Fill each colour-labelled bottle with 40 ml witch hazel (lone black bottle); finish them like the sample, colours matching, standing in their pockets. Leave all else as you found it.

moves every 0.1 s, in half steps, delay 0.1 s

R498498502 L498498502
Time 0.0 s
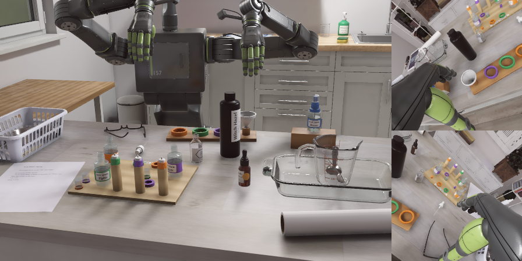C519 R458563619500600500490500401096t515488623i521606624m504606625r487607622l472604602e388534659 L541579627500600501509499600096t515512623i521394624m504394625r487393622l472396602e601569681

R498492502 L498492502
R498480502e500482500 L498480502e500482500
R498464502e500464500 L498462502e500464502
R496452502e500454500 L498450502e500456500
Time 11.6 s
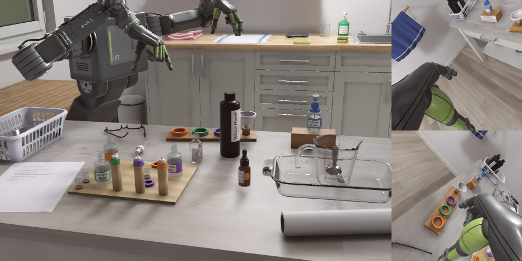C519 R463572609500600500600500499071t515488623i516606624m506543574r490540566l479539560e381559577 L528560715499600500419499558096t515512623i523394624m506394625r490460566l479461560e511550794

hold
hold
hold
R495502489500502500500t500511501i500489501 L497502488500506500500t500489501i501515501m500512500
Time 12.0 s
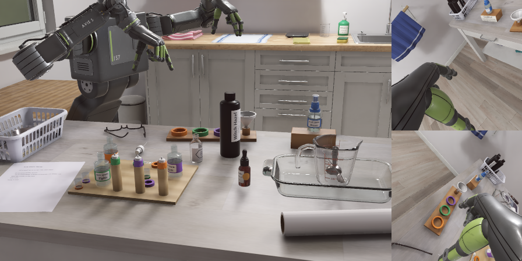C519 R463572609500600500600500499071t515488623i516606624m506543574r490540566l479539560e380559577 L528560715499600500419499558096t515512623i523394624m506394625r490460566l479461560e512550794

R493506473500506500500t500512501 L501508474498512498500
R487512447500512500500t500513501i500486501 L504518449496524499500t500487501i500513500m500512500
R481518424500518500500t500512500i500487500 L505526427494536499500t500488500i500511500m500512500
R476524406500522498500t500513500i500486500 L505532409492544497500t500487500i500512500m500512500
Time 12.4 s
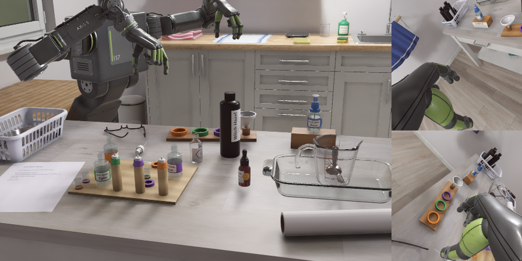C519 R461574601499600500600501492051t515501624i516592625m506543574r490540566l479539560e376560577 L529563707500600498428501569076t515499624i524410625m506407625r490460566l479461560e513550792

R476526400500522498500t500512500i500488500 L504534401492546497500t500488500i500511500m500512500
R475526396500524500500t500512500i500488500 L506536399492548497500t500490500i500505500m500505500
R475526396500524500500t500510500i500490500 L508538398490550497500t500496500i500502500m500505500
R475528396498524500500t500509500i500495500 L508538398490550497500t500497500i500501500m500504500
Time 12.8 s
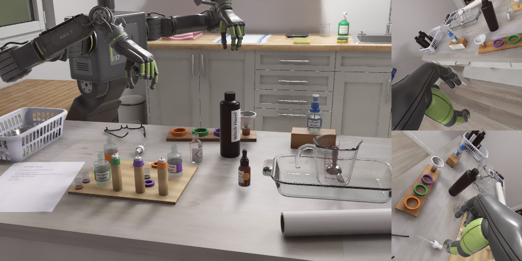C519 R456580579500600501597500475028t515516624i516575625m506543574r490540566l479539560e364561580 L531571685500600493456506590050t515485624i524422625m506419625r490460566l479461560e520554781

R475526398498524500500t500498500 L508536400490548497500t500497500i500503500e527524428
R475526398498524500500t501510498i501486497m500500499r500500499l500501498 L508536400490548497500t501486498i499508499m500507498r500499498l500500498e525522420
R475526398498524500500t500503500i499498500m500500501r500499500l500500499e490500503 L508538400492550497500t500499500i500499500m501500500r500499500l500501500
R478524406500522500500t501515497i501488497m500500499r500500499l500500499 L508538398492550497500t500503500i500498500
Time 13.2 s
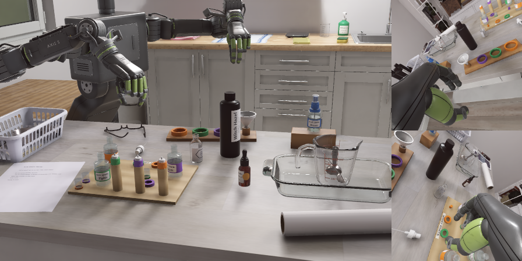C519 R452586558500600500592500460021t515520624i516570625m506543574r490540566l479539560e359562581 L533578665498599487487512598041t515481624i524425625m506424625r490460566l479460559e526559765

R482520420498520498500t499498501i499506502m500500501r500500501l500500501 L508536400490548497500m500497501r500500501l500500501
R487516445498514500500i499505501 L507534410490544497500
R492506469498508500500 L505528423492538497500
R496498486498504500500 L503518445494528497500
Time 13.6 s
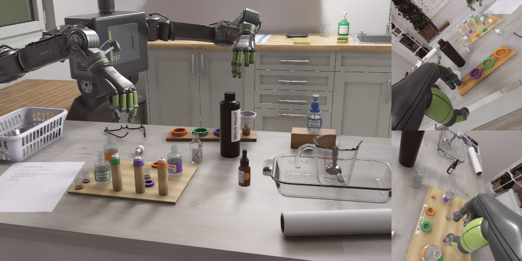C519 R448591540500600501585500447014t515526624i515568625m506543574r490540566l479539559e360562581 L535587643493598483523518596045t515483624i524423625m506423625r490459566l479461560e529565743

L502510469496518497500
R499496506 L503504490498508498500
hold
hold
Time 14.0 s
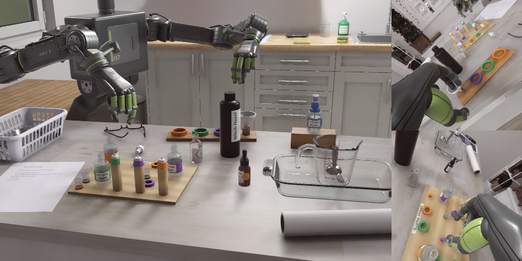C519 R447591538500600500584500446018t515523625i515570625m506543575r490540566l479539560e360562581 L536590634492598481537521591046t515484624i524423625m506423625r490459566l479461560e527567731

hold
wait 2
R500496504 L499496504
R503496506 L499494506
hold
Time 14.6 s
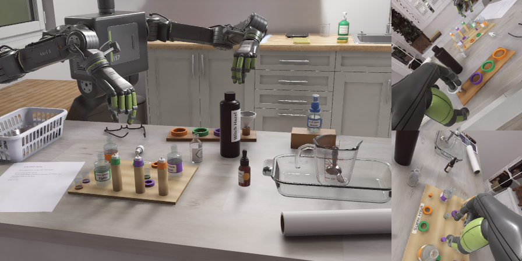C519 R447591538500600500584500446018t515523625i515570625m506543575r490540566l479539560e360562581 L536590634492598481537521591046t515484624i524423625m506423625r490459566l479461560e527567731

hold
hold
R510500497500498498500
R525502491500494498500
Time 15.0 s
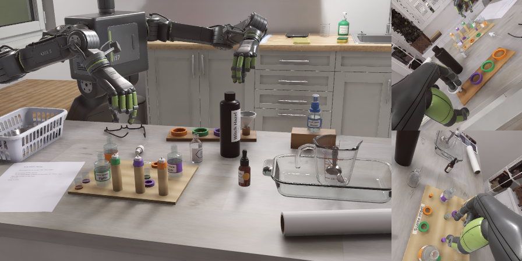C519 R448591538500600500584500446018t515523625i515570625m506543575r490540566l479539560e360562581 L536589634492598481537521591046t515484624i524423625m506423625r490459566l479461560e527567732

R550508480500488500500
R571512469500484500500
R588518463500480500500
R594518460498480500500
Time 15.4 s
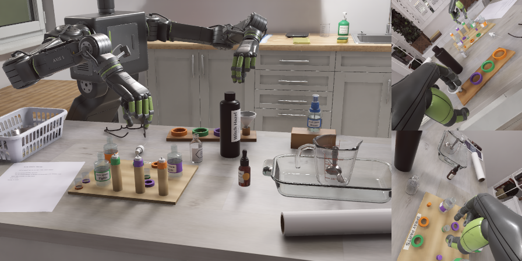C519 R460594532500600501589500454018t515523625i515570625m506543575r490540566l479539560e372566578 L536589634492598481537521591046t515484624i524423625m506423625r490459566l479461560e527567732

R590516463498480500500
R578512466498482498500
R556508477498486498500
R533504488498492500500
